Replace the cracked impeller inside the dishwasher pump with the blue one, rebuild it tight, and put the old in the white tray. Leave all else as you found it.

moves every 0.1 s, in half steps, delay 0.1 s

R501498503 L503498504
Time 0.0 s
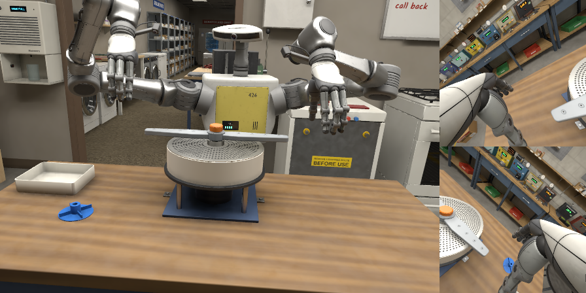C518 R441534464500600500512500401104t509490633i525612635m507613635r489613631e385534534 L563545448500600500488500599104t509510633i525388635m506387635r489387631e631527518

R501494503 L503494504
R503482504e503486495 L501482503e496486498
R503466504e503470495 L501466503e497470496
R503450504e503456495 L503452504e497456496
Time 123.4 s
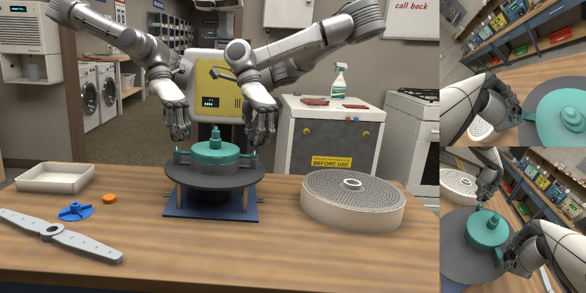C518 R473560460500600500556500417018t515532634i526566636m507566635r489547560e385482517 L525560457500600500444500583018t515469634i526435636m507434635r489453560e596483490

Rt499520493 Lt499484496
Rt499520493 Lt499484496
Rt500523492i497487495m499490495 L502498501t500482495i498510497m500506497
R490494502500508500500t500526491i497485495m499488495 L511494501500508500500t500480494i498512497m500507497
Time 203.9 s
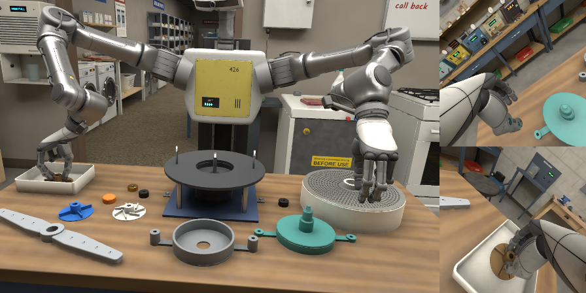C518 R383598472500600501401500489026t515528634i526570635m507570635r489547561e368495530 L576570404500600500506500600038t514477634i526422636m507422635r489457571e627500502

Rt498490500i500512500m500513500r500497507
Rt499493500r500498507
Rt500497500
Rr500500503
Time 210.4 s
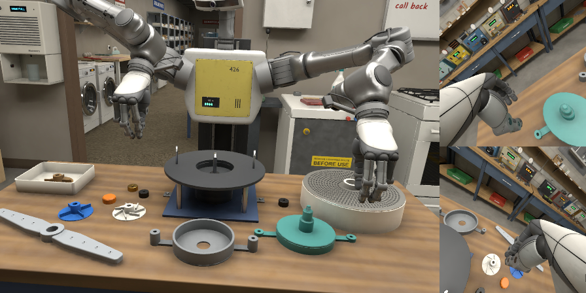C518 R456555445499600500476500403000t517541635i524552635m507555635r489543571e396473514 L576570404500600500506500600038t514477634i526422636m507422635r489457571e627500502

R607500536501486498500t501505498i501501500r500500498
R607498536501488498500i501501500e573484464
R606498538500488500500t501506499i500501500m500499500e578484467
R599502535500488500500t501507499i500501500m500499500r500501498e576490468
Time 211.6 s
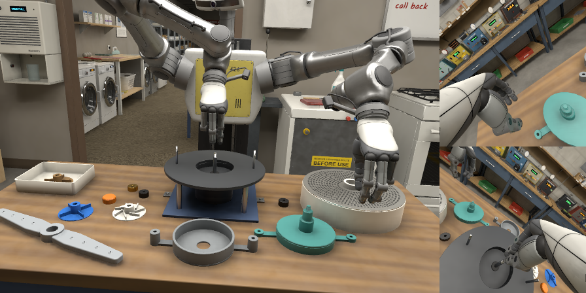C518 R500562458499600500494500400000t517542635i525552635m507554635r489544569e426470500 L576570403500600500506500600038t514477634i526422636m507422635r489457571e627500502

Rr500501497
Rm500499499
R493494501t501503499i501504501m500502500r500500499
R484486497t499492500i502515503m500513501r500499502
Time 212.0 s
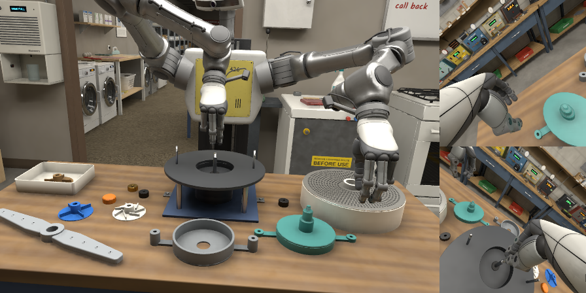C518 R499562458499600500494500400000t517542635i525552635m507554635r489545566e426470500 L576570403500600500506500600038t514477634i526422636m507422635r489457571e627500502

R464480491t497480500i502526502m500525501r500499504
R441478485t496477499i501528500m500526500r500499505
R419484479i500520499r500500503
R404492473i499510498e419512530
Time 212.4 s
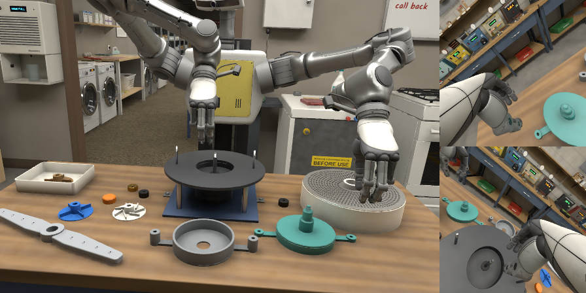C518 R491559456499600500494500400038t514523634i527577637m507579635r489543571e419470502 L576570404500600500506500600038t514477634i526422636m507422635r489457571e627500502

R397498470t500498500i499503499e415516532
R395498469e419520534
R394498471e420522537
R394500471e426526538
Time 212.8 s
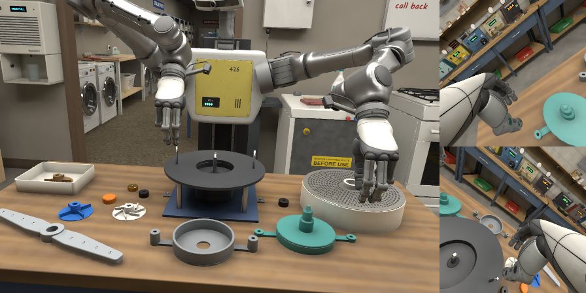C518 R467559448499600500494500400048t513519634i526583635m507583635r489544571e398474512 L576570403500600500506500600038t514477634i526422636m507422635r489457571e627500502

R397508470498500499500e432528536
R399522471e441534529
R403536471e449536522
R408552473e457540515
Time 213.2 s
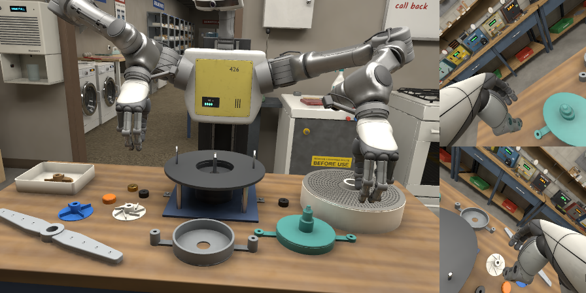C518 R446563442500600500494500400048t513519634i525583635m507583635r489544571e385480519 L576570404500600500506500600038t514477634i526422636m507422635r489457571e627500502

R416560477
R417566478
R420566477
R422568478
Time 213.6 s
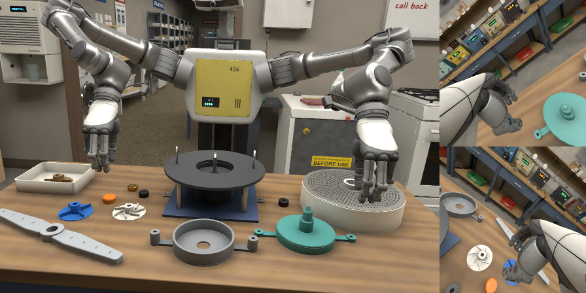C518 R429576437500600500494500400048t513519634i525583635m507583635r489544571e377489521 L576570403500600500506500600038t514477634i526422636m507422635r489457571e627500502

R426566479
R433560483
R448546488e494526495
R466530492
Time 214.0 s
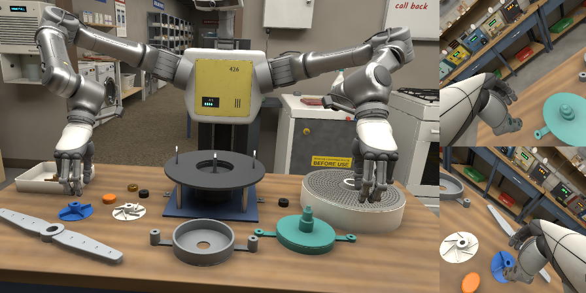C518 R415589433500600501494500400048t513519634i525583635m507583635r489544571e374496521 L576570403500600500506500600038t514477634i526422636m507422635r489457571e627500502

R484512497
R494504499
hold
hold
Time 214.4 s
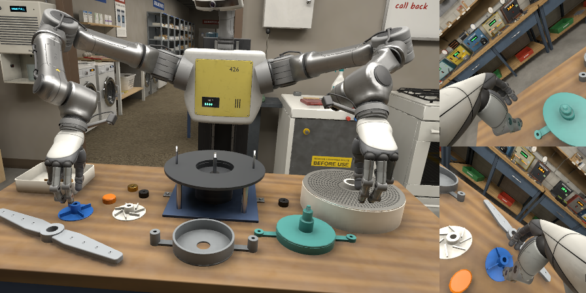C518 R413591432500600500494500400048t513519634i525583635m507583635r489544571e374497521 L576570403500600500506500600038t514477634i526422636m507422635r489457571e627500503

R501498503
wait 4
R504498502
hold
hold
hold
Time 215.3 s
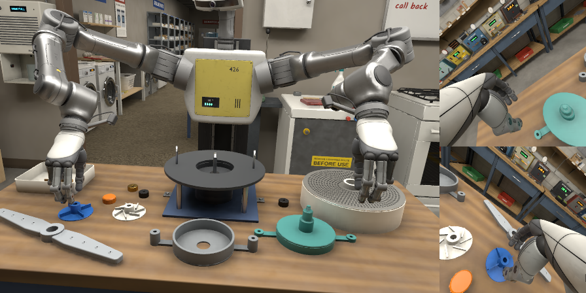C518 R413591432500600500494500400048t513519634i525583635m507583635r489544571e374497521 L576570403500600500506500600038t514477634i526422636m507422635r489457571e627500502

R501508503t501504500i500496500m500497500
R503518504t501505500i500495500m500495500
R503524504i500495500
R502526501t501504500i500495500m500495500
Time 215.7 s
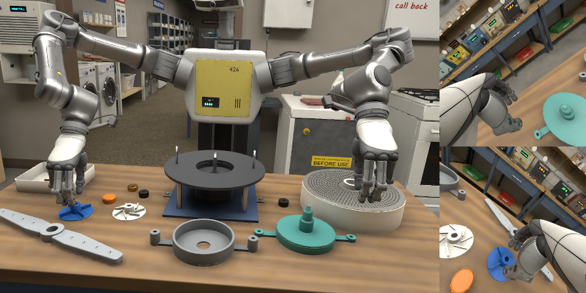C518 R414594432500600500494500400039t514523634i525578635m507579635r489544571e374499520 L576570404500600500506500600038t514477634i526422636m507422635r489457571e627500502

R501522503i500495500m500495500
R501516503t500503500i500495500m500495500
R501506503t500503500i500495500m500495500
R501502503t500503500i500495500m500495500
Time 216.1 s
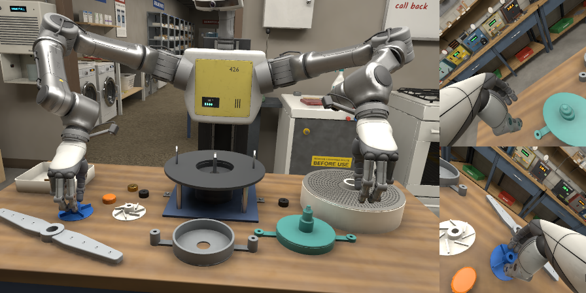C518 R414598432500600500494500400030t515526634i525572636m507573635r489544571e374500519 L576570403500600500506500600038t514477634i526422636m507422635r489457571e627500502

R501500503t500503500i500495500m500495500
Rt501503500i500495500m500495500
Rt501503500i500495500m500495500
Rt501504500i500494500m500495500
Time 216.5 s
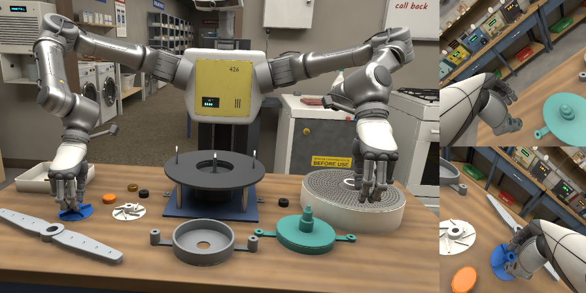C518 R414598432500600500494500400021t515529634i526567636m507567635r489544571e374500518 L576570404500600500506500600038t514477634i526422636m507422635r489457571e627500503

Ri500494500m500498500
Rt500499500i500494500m500501500
Rt500504499i500498499m500498499
Rt501511498i499496498m500494498r500500498
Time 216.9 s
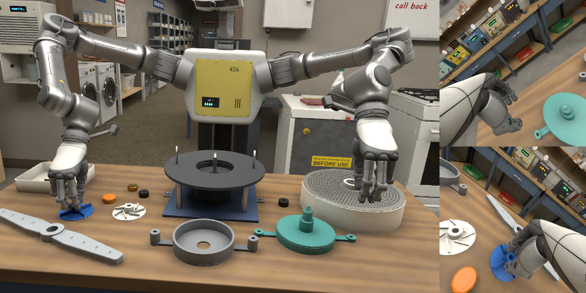C518 R414598432500600500494500400019t515529634i526562636m507566636r489544571e374500518 L576570404500600500506500600038t514477634i526422636m507422635r489457571e627500502

R499496502t501514497r500500497
R501490503t501511497m499496498r500500497
R501482503t501511497i499495498m499495498r500500497
R501474503t501511497r500500497
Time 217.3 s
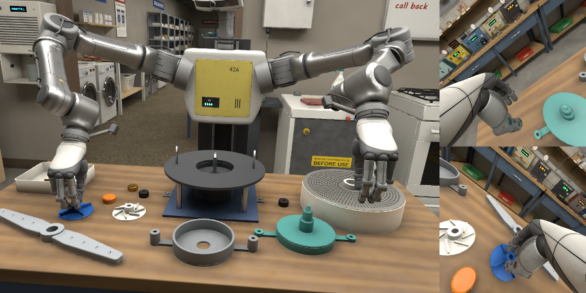C518 R414597432500600500494500400016t515532634i526563636m507565635r489544568e374500519 L576570403500600500506500600038t514477634i526422636m507422635r489457571e627500502

R501468503t501511498i498494498m500494498r500500497
R501464503t501511498r500501497
R501470503t501511497r500501497
R500476500t501511497i499494498r500501497
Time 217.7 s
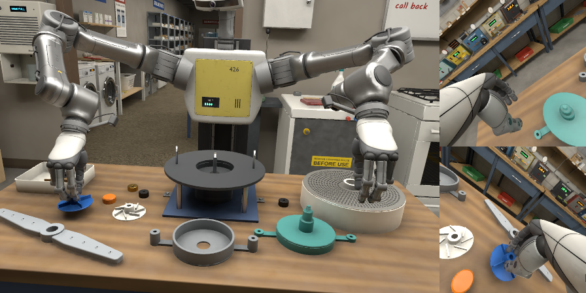C518 R414591432500600500494500400016t515531634i525563636m507565635r489544564e373497521 L576570404500600500506500600038t514477634i526422636m507422635r489457571e627500502

R500486500t501511497r500501497
Rt501511497
R501498503t501511497r500501498
Rt501512497m500494497r500501499
R501496503t500512497
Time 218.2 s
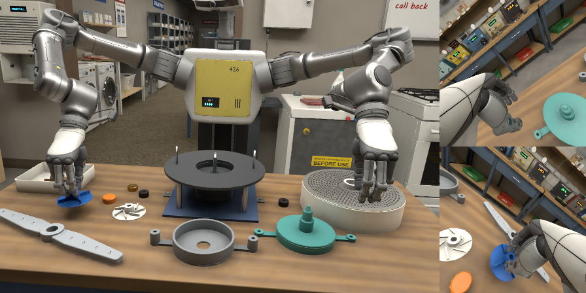C518 R414589432500600500494500400016t515532634i525563636m507565635r489546561e373497522 L576570403500600500506500600038t514477634i526422636m507422635r489457571e627500502

R503488504t500512496
R506476505t500513496i499493497
R520456510t500513496e508478502
R540438515t500513497
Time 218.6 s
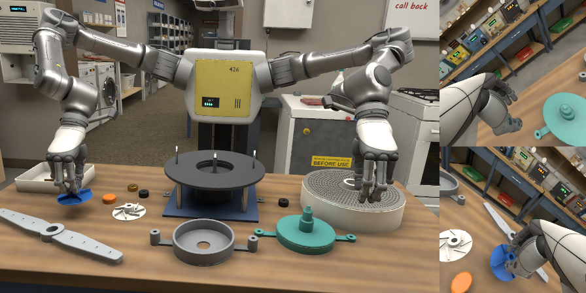C518 R414587432500600500494500400016t515532634i526562635m507565635r489546560e373496522 L576570403500600500506500600038t514477634i526422636m507422635r489457571e627500502

R559426520t501514496m499493497
R573424524t501515496i498493498
R581424526t501515496
R584428528t501515496
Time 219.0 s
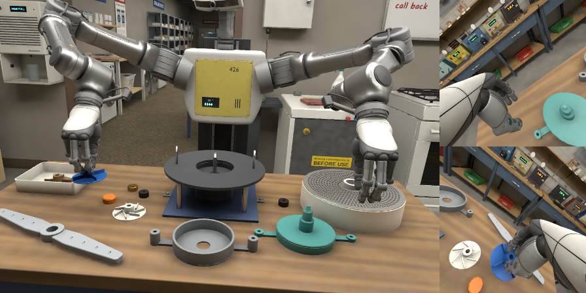C518 R425573435500600499494499400016t515532634i526562635m506565635r489546560e376488524 L576570404500600500506500600038t514477634i526422636m507422635r489457571e627500503

R586430528t500515496e539456483
R588436529t500515496i499492497e545456480
R596450531t500515496e551462473
R601466534t500514496e557468465
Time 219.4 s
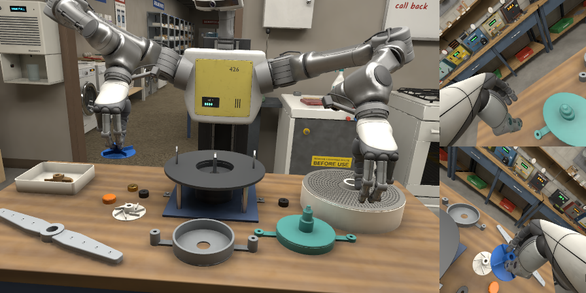C518 R445558441500600499493499400015t516532634i526562635m506565635r489546560e385477520 L576570404500600500506500600038t514477634i526422636m507422635r489457571e627500502

R604482533t500515496e564472460
R606492534t500515496e570476456
R605498535t500515496e575480454
R605498535t500515496e581480457
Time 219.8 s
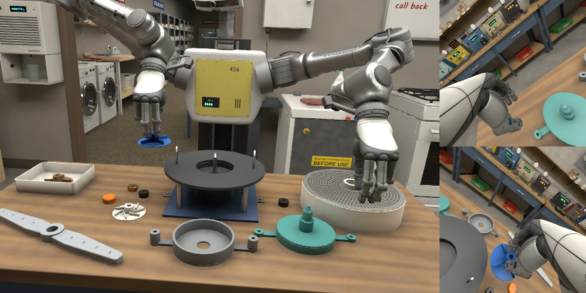C518 R464555447500600499494499400015t515532634i526562635m506565635r489546560e395473515 L576570403500600500506500600038t514477634i526422636m507422635r489457571e627500502

R605498535t500515496e584482459
R603500535t500515496e587488462
R592508531t500515496e581494466
R576518526t500515496e573502469
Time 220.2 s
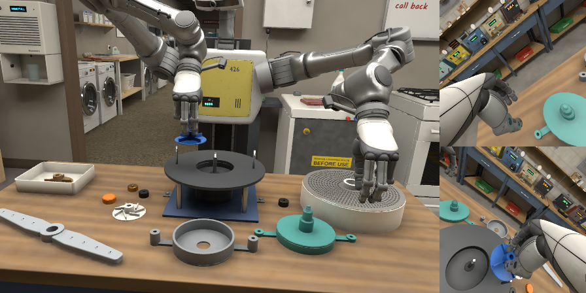C518 R488555454499600500494500400015t515532634i526562635m506565635r489546560e417468505 L576570404500600500506500600038t514477634i526422636m507422635r489457571e627500502

R555528520501498498500t499515496e558510472
R537532516t499515496e543514476
R517526511t499515496e524514483
R506514505500500500500t499515496e512512488
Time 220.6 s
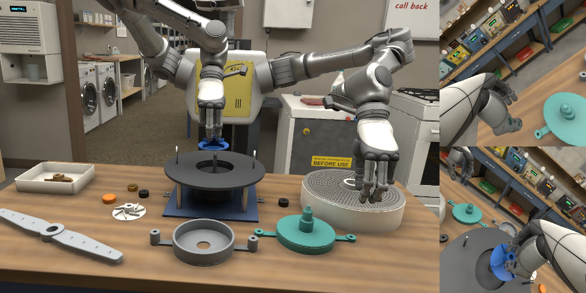C518 R499561458500600500494500400015t515532634i526562635m506565635r489546560e426469501 L576570403500600500506500600038t514477634i526422636m507422635r489457571e627500502

Rt499515496
R498500504t499515495
Rt499515495
Rt499515495
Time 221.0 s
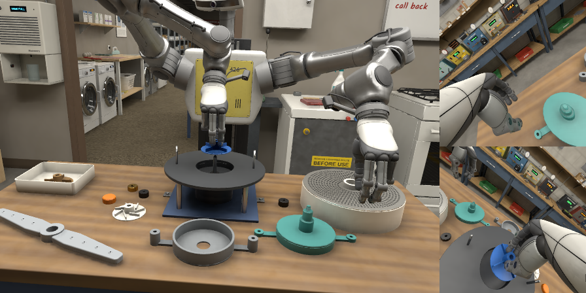C518 R500563458500600500494500400015t516532634i526562635m506565635r489546560e427470500 L576570403500600500506500600038t514477634i526422636m507422635r489457571e627500502

R497498501t499515496
Rt499515496
R497498501t499515496
R496498500t499515496
Rt499515496
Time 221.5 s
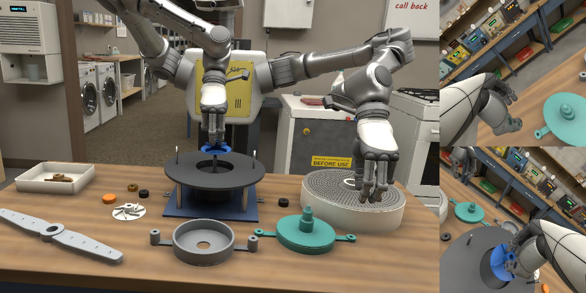C518 R500562458500600500494500400015t516532634i526562635m506565635r489546560e426470500 L576570403500600500506500600038t514477634i526422636m507422635r489457571e627500502

Rt499515496
Rt498515496
Rt498515496
R498500504t498515496
R498502504t498515496
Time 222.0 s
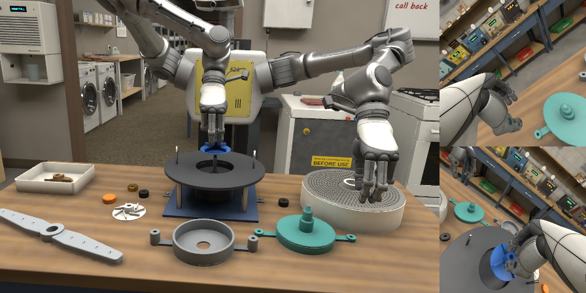C518 R499563458500600500494500400015t515532634i526562635m506565635r489546560e426470500 L576570403500600500506500600038t514477634i526422636m507422635r489457571e627500502

R498506504t498515495
R498508504t498515495
R498510504t498515495
R496512503t498515496
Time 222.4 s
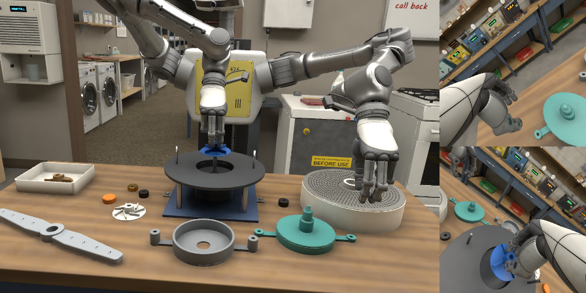C518 R499564458500600500494500400015t516532634i526562635m506565635r489546560e427470500 L576570403500600500506500600038t514477634i526422636m507422635r489457571e627500502

R496518503t498515496
R498528504t498515496
R499538502t498515496m501493497
R499540502t498515496
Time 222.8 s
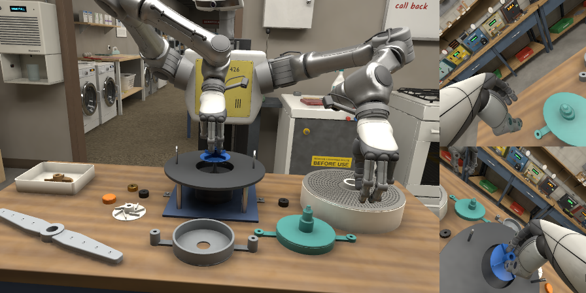C518 R499569458500600500494500400015t516532634i526562635m506565635r489546560e427472498 L576570404500600500506500600038t514477634i526422636m507422635r489457571e627500502

R498540504t498515495m500493497
R498540504t498515496
R498532504t498515496
R498518504t498515496
